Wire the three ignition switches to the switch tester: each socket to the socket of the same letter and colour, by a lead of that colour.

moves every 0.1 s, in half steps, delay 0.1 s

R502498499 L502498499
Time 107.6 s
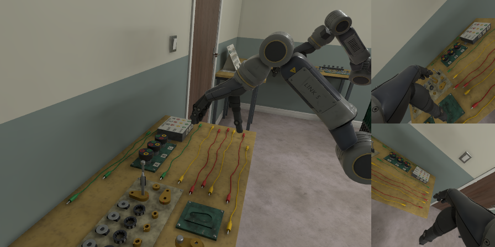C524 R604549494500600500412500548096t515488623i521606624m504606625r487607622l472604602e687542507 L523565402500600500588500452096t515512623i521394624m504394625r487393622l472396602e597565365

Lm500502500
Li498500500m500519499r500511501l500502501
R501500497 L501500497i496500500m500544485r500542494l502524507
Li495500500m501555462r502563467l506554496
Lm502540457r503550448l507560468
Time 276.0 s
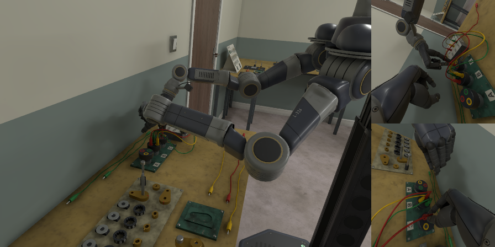C524 R477608481509599496419505442000t514535626i517551625m506545565r490542558l478541552e569564508 L466595453453580537482532407008t515469624i516437626m506457574r490460566l479460559e546570369

hold
R505506503
hold
hold
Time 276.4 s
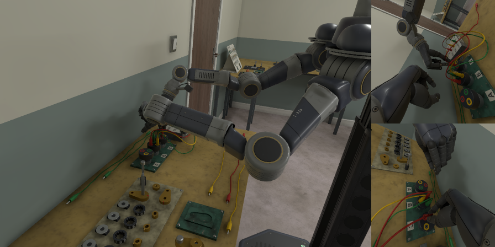C524 R478608481509599496419505442000t513535626i517550625m506545565r490542558l478541552e569564508 L466594453453580537482532407008t515469624i516437626m506457574r490460566l479460559e546570369

R507516502
R509526503
R509530503
R510532505
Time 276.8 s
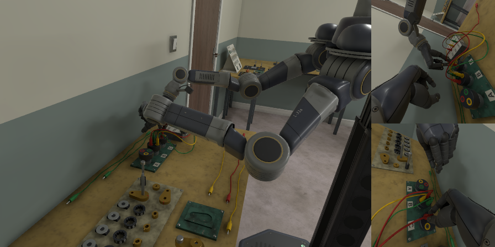C524 R478610481508600495419504442000t513534626i517550625m506545565r490542558l478541552e569565508 L466594453453580537482532407008t515469624i516437626m506457574r490460566l479460559e546570369

R512536505
R512540505
hold
hold
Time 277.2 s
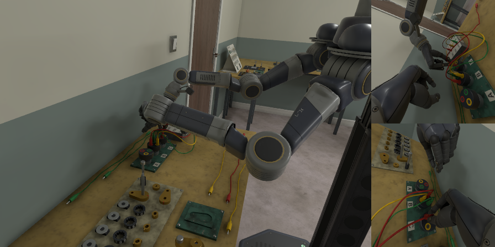C524 R478611481507600495419503442000t512534626i517549625m506545565r490542558l478541552e570566508 L466594453453580537482532407008t515469624i516437626m506457574r490460566l479460559e546570369

R508532506
R506522505
R503514503
R502506501
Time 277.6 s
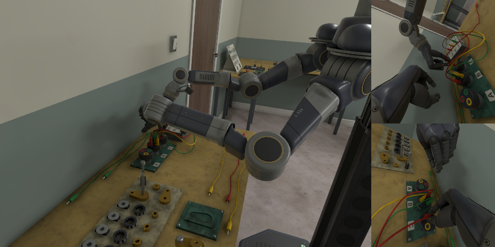C524 R478610481508600496419504442000t512534626i517549625m506545565r490542558l478541552e569565507 L466595453453580537482532407008t515469624i516437626m506457574r490460566l479460559e546570369

R502504501
hold
hold
hold
R509514503
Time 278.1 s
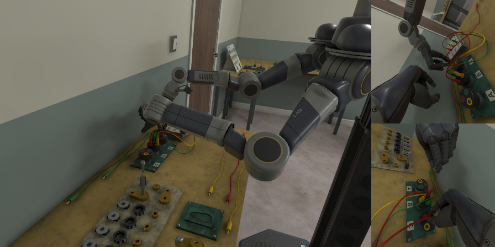C524 R477610481509599496419505442000t512533626i517549625m506545565r490542558l478541552e569564507 L466594453453580537482532407008t515469624i516437626m506457574r490460566l479460559e546570369

R511524503
R514532504
R514538506
R514544506
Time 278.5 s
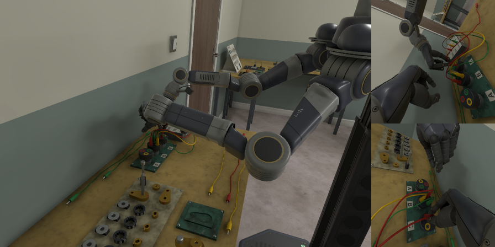C524 R478611481507600495419503442000t511534626i517549625m506545565r490542558l478541552e570566507 L466594453453580537482532407008t515469624i516437626m506457574r490460566l479460559e546570369

R514548506
R515550508
R513550509
R512550507
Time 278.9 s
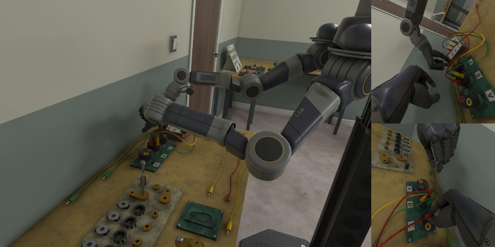C524 R478611481507600495419503442000t511534626i517549625m506545565r490542558l478541552e570566507 L466594453453580537482532407008t515469624i516437626m506457574r490460566l479460559e546570369

R516548504
R518548503
R518542505
R519540509
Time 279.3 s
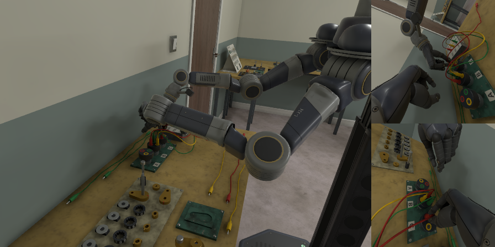C524 R478612481507600495419503442000t509535625i517549625m506545565r490542558l478541552e570567507 L466594453453580537482532407008t515469624i516437626m506457574r490460566l479460559e546570369

R516540512
R514540510
R513540509
R509530508
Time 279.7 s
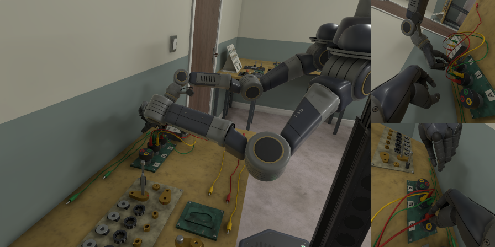C524 R478612481507600495419503442000t508536625i517549625m506545565r490542558l478541552e570567508 L466594452453580537482532407008t515469624i516437626m506457574r490460566l479460559e546570369

R506518506
R502506506
R499496504
R501494504
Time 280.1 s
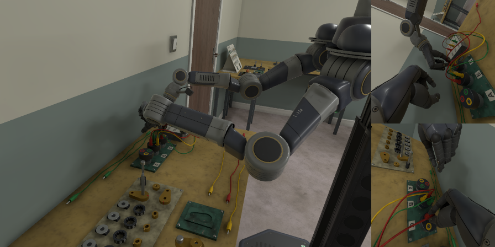C524 R478612481509600496419505442000t509536625i517549625m506545565r490542558l478541552e569565507 L466595453453580537482532407008t515469624i516437626m506457574r490460566l479460559e546570369

R503496503
hold
hold
R503498503i501491497
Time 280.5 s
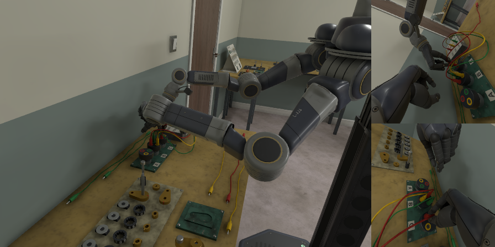C524 R477611481510599496419505442000t509535626i517549625m506545565r490542558l478541552e569565507 L466594453453580537482532407008t515469624i516437626m506457574r490460566l479460559e546570369

R502500501t506510497i500496498m500500502r500500501l501499501
Rt506502498i499506500m500499506r500498503l501498505
R505500503t505496499i498512500m500498508r500498507l500499503
R506498505499500504500t505495499i499512500m500499507l501498503
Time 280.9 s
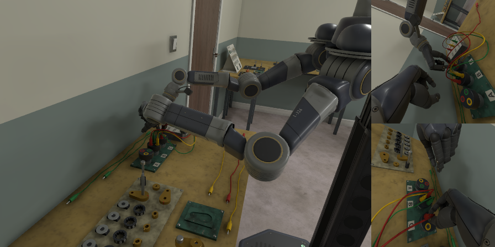C524 R477611481509599496419505442000t513534625i516555625m506543571r490540562l478540556e569565507 L466594453453580537482532407008t515469624i516437626m506457574r490460566l479460559e546570369

R508498506497500511500i499510500m500500502r500500504l501499503
Ri500504500m500501501
Rt500499500i500501500
Ri500499500l500500501
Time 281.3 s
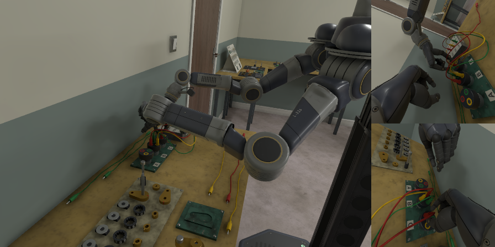C524 R478611482504600495419500442008t515530624i516564625m506544573r490540566l479539559e572569508 L466594453453580537482532407008t515469624i516437626m506457574r490460566l479460559e546570369

hold
hold
hold
Rt500504500i500496500
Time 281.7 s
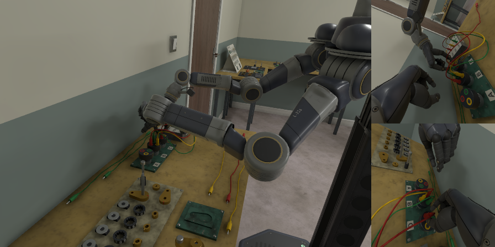C524 R478611482504600495419500442009t515530624i516563625m506544574r490540566l479539559e572569508 L466595453453580537482532407008t515469624i516437626m506457574r490460566l479460559e546570369

hold
Rt500504500i500496500
Rt499504500i500496500
Rt500504500i501496500
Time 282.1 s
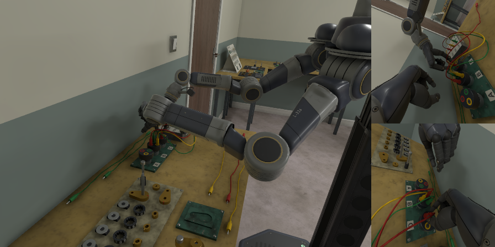C524 R478611482504600495419500442001t515535624i516558625m506544574r490540566l479539559e572569508 L466594453453580537482532407008t515469624i516437626m506457574r490460566l479460559e546570369

Rt500504500i501496500
Rt500504500i500496500
Rt500502499i500498499
Rt501505498i501494498m500500498r500500498l500501498
Rt500508498i501492498m500500497r500500497l501500497
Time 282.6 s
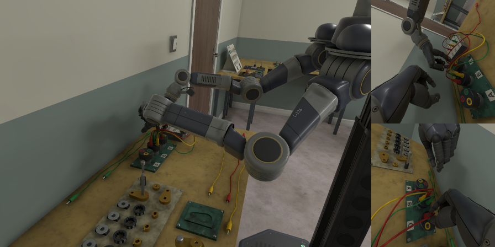C524 R478611482504600495419500442000t515537624i516556626m506544574r490540566l479539559e572569508 L466594453453580537482532407008t515469624i516437626m506457574r490460566l479460559e546570369

Ri501492498m500500497r500500497l501500497
Rm500500497r500500497l501501498
Rt501508498m500500497r500500497l500501498
Ri501492497m500500497r500500497l500501498
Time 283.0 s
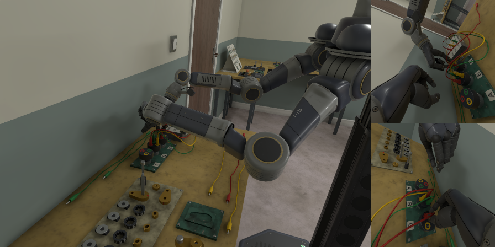C524 R478611482504600495419500442000t515538625i516555626m506544570r490540562l479540555e572569508 L466594453453580537482532407008t515469624i516437626m506457574r490460566l479460559e546570369

Rm500500497r500501497l500501498
Rt501508497m500500497l500501498
R505500503
R507508502m500500498r500501499
R509516503
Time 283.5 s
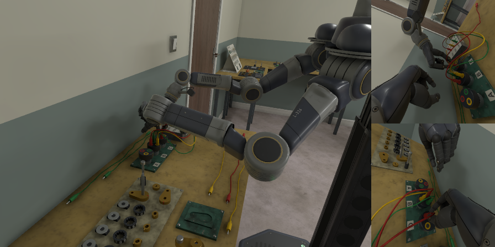C524 R478612482504600494419500442000t515538624i516555626m507544565r490541558l478541553e572569508 L466594453453580537482532407008t515469624i516437626m506457574r490460566l479460559e546570369

R511522503
R514530504500500500500
R514534504
R514538506
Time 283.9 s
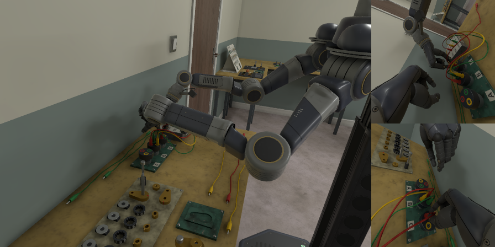C524 R478612482501600494418497442000t515539624i516555625m507544565r490542558l478541552e573571509 L466594453453580537482532407008t515469624i516437626m506457574r490460566l479460559e546570369

R512540507
hold
R512540505
R513540502
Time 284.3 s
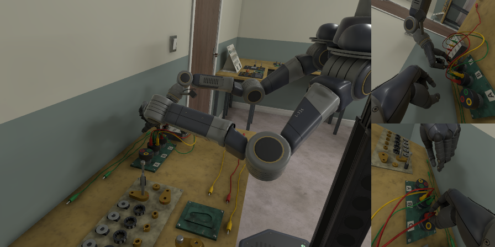C524 R478612482501600493418497442000t515539624i516555625m507544565r490542558l478541552e573571509 L466594453453580537482532407008t515469624i516437626m506457574r490460566l479460559e546570369

R515540502
R518540503
R517540507502498493500
hold
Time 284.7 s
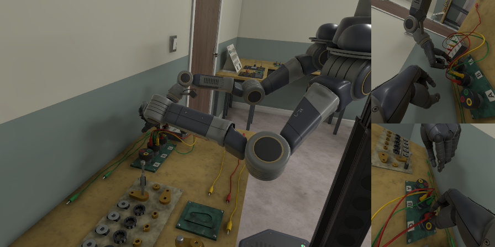C524 R478612482501600493419497442000t514539624i516556626m507544565r490542558l478541552e574572509 L466594453453580537482532407008t515469624i516437626m506457574r490460566l479460559e546570369

hold
R514538504
R509528503
R507516502
R503504503
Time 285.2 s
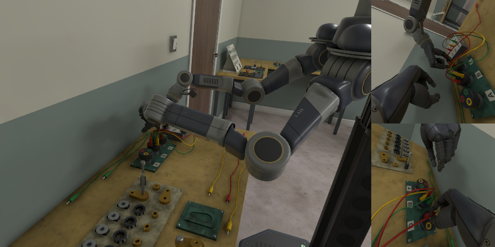C524 R478612482502600494419498442000t515539624i516556626m507544565r490542558l478541552e573571508 L466594453453580537482532407008t515469624i516437626m506457574r490460566l479460559e546570369

R501494502
R501494502
R502494501
hold
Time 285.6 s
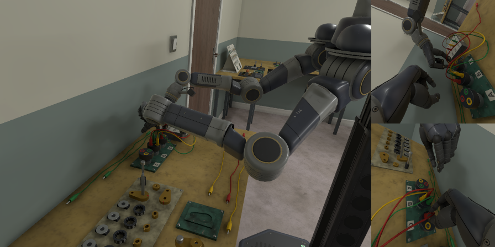C524 R478611482504600494419500442000t515538624i516555626m507544565r490542558l478541552e572569508 L465595453453580537482532407008t515469624i516437626m506457574r490460566l479460559e546570369

hold
Rr500501499
Rt501504499i501495499m500500502r500500501l500500501
Rt500497500i500503500
Rt500492500i499508500m500500506r500498506l501498505
Rt500492500i499508499m500500504r500500505l500499503
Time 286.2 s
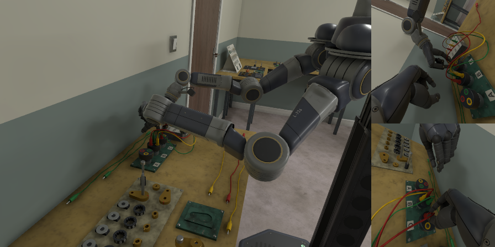C524 R478611482504600494419500442000t515536624i516557626m507544566r490542559l478541553e572569508 L466594453453580537482532407008t515469624i516437626m506457574r490460566l479460559e546570369

Rr500500504
Rt500498500m500500502r500500502l500500502
Rr500500502
R503496503m500500502r500500502 L504498501
R496474516m499500502r500499501l500500502 L509494503e497492497
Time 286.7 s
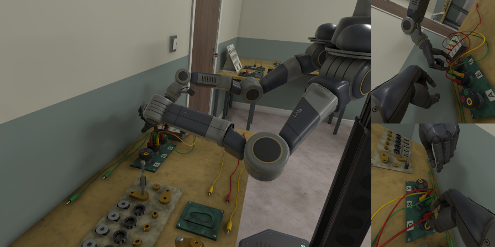C524 R478611482504600494419500442009t515530624i515564625m507544572r490541565l478539558e572569508 L466594453453580537482532407008t515469624i516437626m506457574r490460566l479460559e546570369

R492450530 L517490507
R509430535500506500500m500500502 L521488508
R534426538500512500500 L525488507
R561450542500522500500e538548535 L528486510
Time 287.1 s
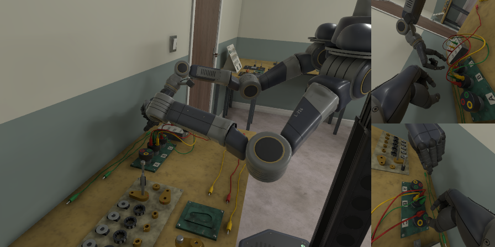C524 R478599488503600494417500444009t515530624i515564625m506544574r490540566l478539560e572568512 L469593454453580537483532407008t515469624i516437626m506457574r490460566l479460559e548569366

R582480548502530499500 L531484512
R588500549502534499500 L531484512
R584506548502536499500 L533482511
R581510546502538499500 L535482510
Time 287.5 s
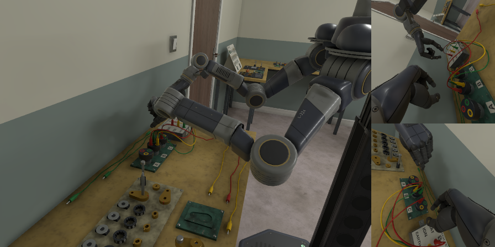C524 R495595498501600495406499465009t515530624i515564625m507544574r490540566l478539560e586584518 L475589456453580536482532407008t515469624i516437626m506457574r490460566l479460559e550570364

R578510543501538498500 L535482512
R575510542501538498500 L535482512e503492489
R574510542502538499500 L535482512
R572510543502536499500 L535482512
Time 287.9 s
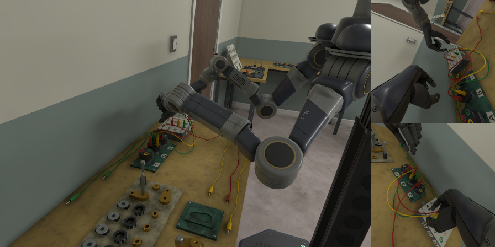C524 R509596507500600495401500490009t515530624i515564625m507544574r490540566l478539560e597591517 L481586458453580536482532407008t515469624i516437626m506457574r490460566l479460559e551569362

R571510541504536499500 L535482512
R573512541503538497500 L533482511
R573510541502538499500 L533482511
R572510543502538499500 L533482511
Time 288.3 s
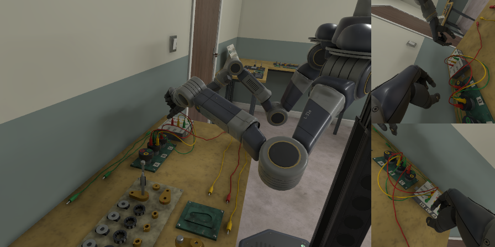C524 R527599517499600497402500522009t515530624i515564625m507544574r490540566l478539560e613599513 L489582461453580536482532407008t515469624i516437626m506457574r490460566l479460559e552568360

R574510542502536499500 L531484512
R576512544502536499500 L528486510
R579514545502538499500 L528486508e496490495
R581524546502538499500 L523486508
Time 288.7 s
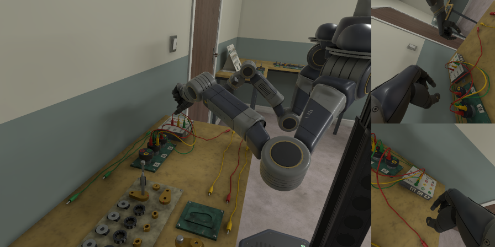C524 R541601525498600499411499545009t515530624i515564625m507544574r490540566l478539560e622602509 L495579463453580536482532407008t515469624i516437626m506457574r490460566l479460559e552567359

R579536545502536499500 L521488506
R566550538502528499500 L521490506
R549560529502518499500 L519492507
R530560516501510498500 L514492506
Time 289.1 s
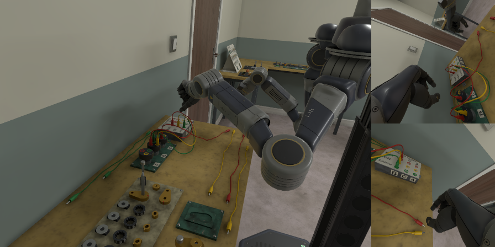C524 R557609535498600500426498567009t515530624i515564625m507544574r490540566l478539560e639604500 L499576465453580537482532407008t515469624i516437626m506457574r490460566l479460559e552566358

R514550506 L512494505
R505528503 L507496502
R502508501 L504498501
hold
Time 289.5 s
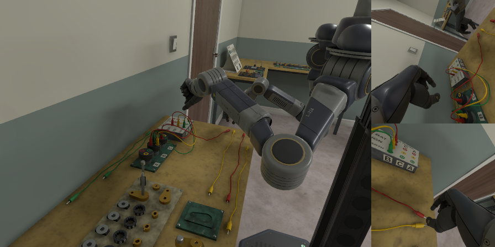C524 R561619537499600501429499570009t515530624i515564625m507544574r490540566l478539560e647603495 L502575466453580536482532407008t515469624i516437626m506457574r490460566l479460559e552566358

hold
R502500499
hold
R499508498
R494524495
R493538496501498502500
